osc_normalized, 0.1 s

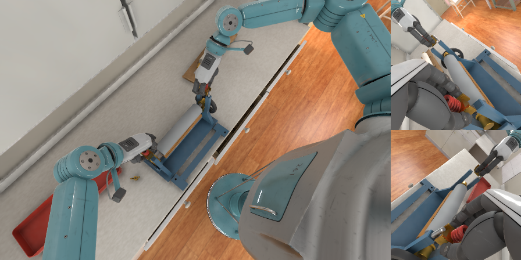R 484 -140 245, 0 0 -100, 2 100 0, 20, tips 15 29 124, 21 63 125, 5 64 125. L 486 161 245, 0 0 -100, 1 100 0, 20, tips 15 -30 124, 21 -65 126, 4 -65 125. Base. Camera 289 176 801, 21 -29 -93, -79 -61 1

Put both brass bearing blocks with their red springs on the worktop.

[-0.020, -0.013, 0.095, 0.001, -0.001, -0.028, 0.89, 0.000, 0.000, 0.000, 0.000, 0.000, 0.000, 0.000, 0.000, 0.000, -0.018, 0.012, 0.097, 0.000, -0.002, 0.024, 0.89, 0.000, 0.000, 0.000, 0.000, 0.000, 0.000, 0.000, 0.000, 0.000, 0.000, 0.000, 0.000]
